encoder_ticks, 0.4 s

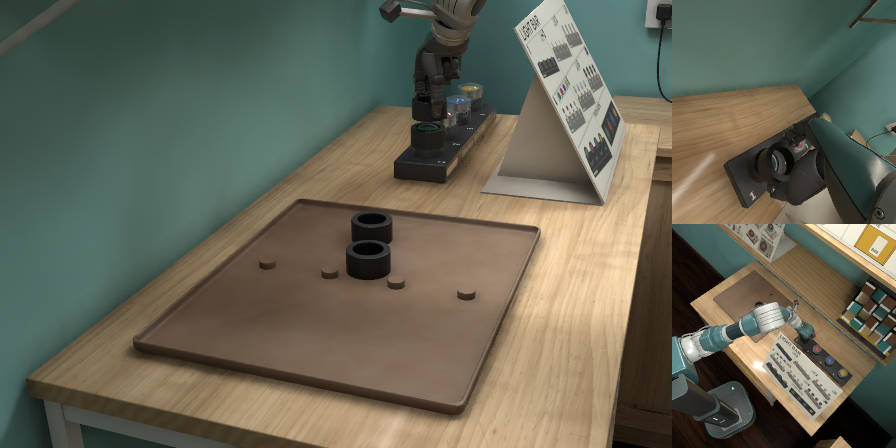R joints 31 132 -96 108 72 -47 131, 4 -670 125, 0 0 -100, -69 -72 0, 51, tips 15 13 124, 24 80 126, 6 78 125, -10 43 56, -22 41 51. Torso joints 777. Base. Camera 1167 64 494, -71 -58 -39, -62 78 -3
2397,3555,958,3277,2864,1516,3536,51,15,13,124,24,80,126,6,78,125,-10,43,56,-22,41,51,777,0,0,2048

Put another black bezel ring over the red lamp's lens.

2432,3543,833,3150,2986,1563,3470,36,15,36,120,23,67,124,6,67,123,-10,44,55,-21,41,52,777,0,0,2048
